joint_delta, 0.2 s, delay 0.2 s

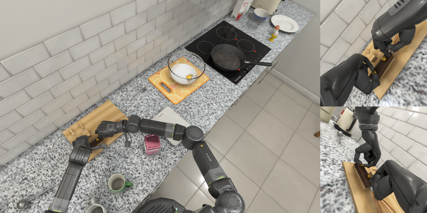R joints 81 20 -78 68 97 -30 -23, 643 52 59, 25 39 -89, 48 75 46, 0, tips 21 44 80, 18 42 122, 6 43 74, -10 40 66, -22 39 60. L joints 86 32 -79 81 61 -66 39, 628 130 47, 1 0 -100, -98 22 -1, 3, tips 22 -34 107, 18 -59 109, 7 -45 62, -10 -42 56, -22 -41 51. Torso joints 272. Base. Camera 195 91 1046, 37 -37 -85, -58 -81 10

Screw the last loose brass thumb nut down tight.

R492497494493498497494500t501501500i502492496m500500500r500500500l500500500 L503494498498493487518504t500502500i499497500m500500500r500501500l500500500 B500500500
